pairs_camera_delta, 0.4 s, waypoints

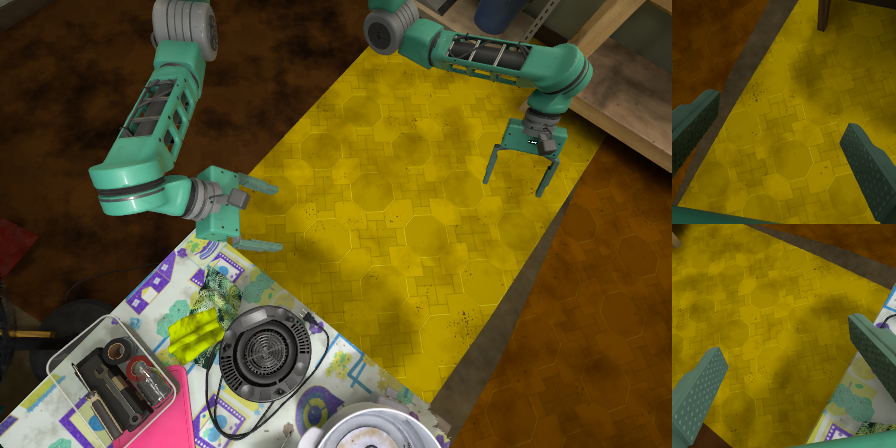R -120 -12 641, 64 17 75, 11 94 -31, 104. L 408 -92 790, -5 79 61, -90 -30 30, 104. Base. Camera 902, 10 -33 -94

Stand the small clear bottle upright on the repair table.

R: position x=-1 y=+0 z=+0 rotation rx=-0.1 ry=+0.0 rz=+0.1 | L: position x=-1 y=+0 z=+1 rotation rx=+0.2 ry=+0.0 rz=+0.0 | base forward=+10 left=+2 turn_left=+10.1
